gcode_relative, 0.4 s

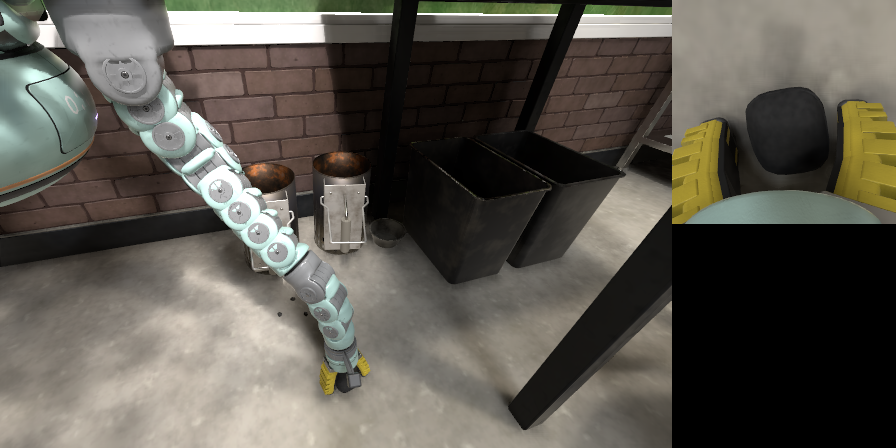R 516 -226 15, 7 -19 -98, -99 -16 -4, 63. Camera 378 -547 719, 25 76 -60, 95 -30 2

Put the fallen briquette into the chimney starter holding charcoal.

G91 G1 X0.7 Y0.7 Z-0.2 A0.3 B0.6 C0.0 S9.4
